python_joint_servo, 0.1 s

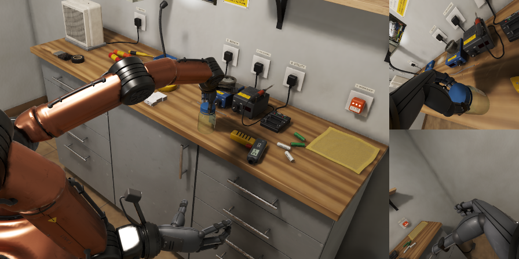R joints -25 20 -22 146 -12 -62 77, 472 -68 1111, 57 81 -16, 81 -58 -4, 81, tips 13 -10 103, 18 89 104, 3 90 105, -11 90 102. L joints 3 59 -58 53 0 46 57, 567 560 984, 0 2 -100, -13 -99 -2, 45, tips 13 -10 105, 17 -67 105, 3 -69 105, -11 -64 102. Torso joints 120. Camera 373 -574 1668, 11 82 -57, 99 -9 6
right.servo_j([-0.442, 0.341, -0.379, 2.548, -0.203, -1.078, 1.344])
right.gripper.move(0.081)
right.move_thumb(0.013, -0.010, 0.103)
right.move_index(0.018, 0.089, 0.104)
right.move_middle(0.003, 0.090, 0.105)
right.move_ring(-0.011, 0.090, 0.102)
left.servo_j([0.058, 1.037, -1.011, 0.928, -0.001, 0.804, 0.991])
left.gripper.move(0.045)
left.move_thumb(0.013, -0.010, 0.105)
left.move_index(0.017, -0.067, 0.105)
left.move_middle(0.003, -0.069, 0.105)
left.move_ring(-0.011, -0.064, 0.102)
torso.move(0.120)

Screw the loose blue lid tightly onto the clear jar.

right.servo_j([-0.445, 0.344, -0.377, 2.544, -0.196, -1.075, 1.341])
left.servo_j([0.090, 0.924, -0.866, 1.082, -0.028, 0.577, 0.691])
left.gripper.move(0.031)
left.move_thumb(0.014, -0.043, 0.095)
left.move_index(0.017, -0.049, 0.101)
left.move_middle(0.004, -0.058, 0.103)
left.move_ring(-0.010, -0.059, 0.101)
